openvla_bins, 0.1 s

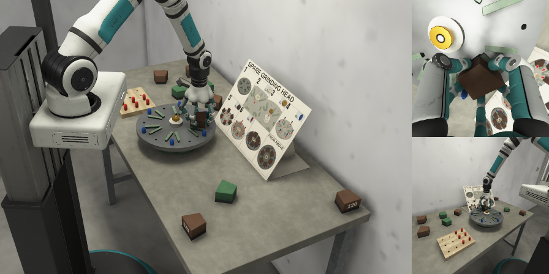R -27 -74 1768, -2 81 58, 100 5 -4, 60, tips 0 -39 146, 34 -11 146, 20 32 147, -21 32 146, -34 -11 146. Base. Camera 1082, 2 -81 -58

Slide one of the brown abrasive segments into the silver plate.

128 128 128 128 128 128 98 128 127 128 129 128 128 129 129 128 128 129 128 127 128 128 128 128 128
